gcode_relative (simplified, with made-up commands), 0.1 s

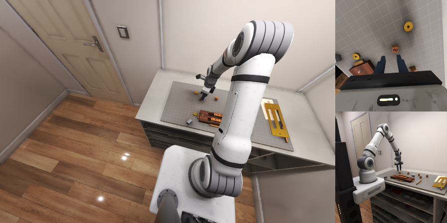R 581 47 929, 0 0 -100, 95 -32 0, 32. Base. Camera -9 168 1574, 52 14 -84, 26 -97 0

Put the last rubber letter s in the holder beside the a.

G91 G1 X4.6 Y2.1 Z-3.1 A0.0 B-0.1 C-0.3 S31.8
